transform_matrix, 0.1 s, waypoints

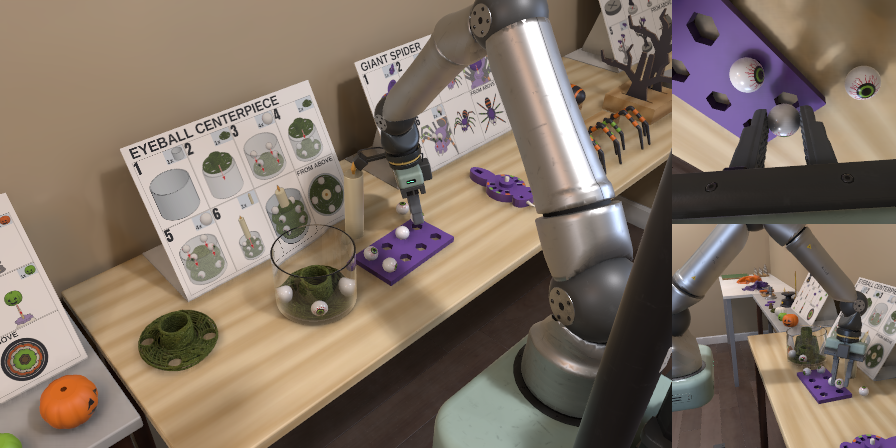R 500 -161 45, -20 -11 -97, 80 -59 -10, 27. Base. Camera -197 608 788, 63 -50 -60, -64 -76 -4
matrix: 0.565 0.800 -0.203 0.500 0.799 -0.592 -0.108 -0.161 -0.207 -0.101 -0.973 0.045; gripper: 0.027
base: 0.000 0.000 0.000

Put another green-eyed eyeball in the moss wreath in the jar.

matrix: 0.065 0.972 -0.227 0.501 0.997 -0.051 0.066 -0.162 0.052 -0.230 -0.972 0.051; gripper: 0.000
